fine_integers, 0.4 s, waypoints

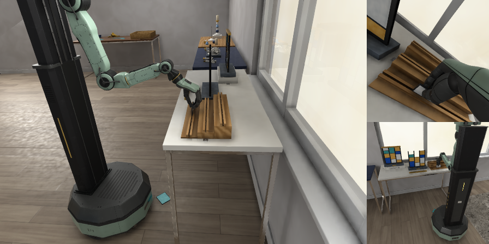R 622 92 864, 4 0 -100, 100 7 4, 1, tips 20 46 149, 27 65 150, 5 67 150, -16 68 146. Base. Camera 876 -1089 1381, -23 86 -46, 97 23 -5
62176,9224,86421,21186,22797,434,103,1958,4558,14874,2717,6484,14998,538,6660,14994,-1632,6786,14618,0,0,0

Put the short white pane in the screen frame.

62438,13189,92372,20861,22434,1591,0,2156,6359,14270,2621,5345,14623,571,6132,14775,-1630,6290,14414,-2,0,-2
